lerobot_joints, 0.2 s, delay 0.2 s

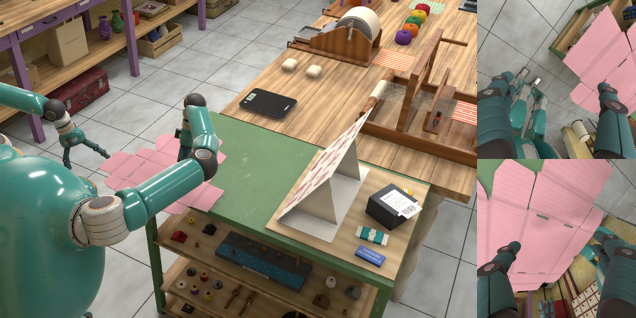R joints 98 34 -66 62 -81 104 17, 526 -79 939, -31 4 -95, -80 -55 24, 114, tips 0 -66 146, 12 65 147, -12 65 147. L joints 82 96 -76 135 -92 55 13, 375 246 902, 17 -25 -95, 66 -69 30, 126, tips 0 75 146, 12 -74 147, -12 -74 147. Torso joints 451. Base. Camera -471 -965 2057, 65 42 -63, 56 -83 2
{"right_j1.pos": 97.8, "right_j2.pos": 34.3, "right_j3.pos": -65.7, "right_j4.pos": 61.8, "right_j5.pos": -80.7, "right_j6.pos": 103.9, "right_j7.pos": 16.9, "right_grip.pos": 91, "right_thumb_x.pos": 0.0, "right_thumb_y.pos": -66.3, "right_thumb_z.pos": 145.7, "right_index_x.pos": 11.5, "right_index_y.pos": 64.9, "right_index_z.pos": 147.1, "right_middle_x.pos": -11.5, "right_middle_y.pos": 64.9, "right_middle_z.pos": 147.1, "left_j1.pos": 82.4, "left_j2.pos": 95.7, "left_j3.pos": -76.2, "left_j4.pos": 135.4, "left_j5.pos": -92.1, "left_j6.pos": 55.0, "left_j7.pos": 13.4, "left_grip.pos": 100, "left_thumb_x.pos": 0.0, "left_thumb_y.pos": 75.3, "left_thumb_z.pos": 145.9, "left_index_x.pos": 11.5, "left_index_y.pos": -74.0, "left_index_z.pos": 146.5, "left_middle_x.pos": -11.5, "left_middle_y.pos": -74.1, "left_middle_z.pos": 146.5, "t1.pos": 451.0, "forward.pos": 0.0, "left.pos": 0.0, "turn_left.pos": 0.0}

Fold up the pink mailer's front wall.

{"right_j1.pos": 96.2, "right_j2.pos": 31.0, "right_j3.pos": -62.1, "right_j4.pos": 53.3, "right_j5.pos": -72.8, "right_j6.pos": 105.8, "right_j7.pos": 24.6, "right_grip.pos": 91, "right_thumb_x.pos": 0.0, "right_thumb_y.pos": -66.6, "right_thumb_z.pos": 145.3, "right_index_x.pos": 11.5, "right_index_y.pos": 65.3, "right_index_z.pos": 147.0, "right_middle_x.pos": -11.5, "right_middle_y.pos": 65.3, "right_middle_z.pos": 147.0, "left_j1.pos": 78.9, "left_j2.pos": 98.2, "left_j3.pos": -76.6, "left_j4.pos": 136.2, "left_j5.pos": -83.1, "left_j6.pos": 47.9, "left_j7.pos": 12.1, "left_grip.pos": 100, "left_thumb_x.pos": 0.0, "left_thumb_y.pos": 74.9, "left_thumb_z.pos": 146.0, "left_index_x.pos": 11.5, "left_index_y.pos": -74.0, "left_index_z.pos": 146.5, "left_middle_x.pos": -11.5, "left_middle_y.pos": -74.0, "left_middle_z.pos": 146.5, "t1.pos": 451.1, "forward.pos": 0.1, "left.pos": 0.0, "turn_left.pos": 0.0}
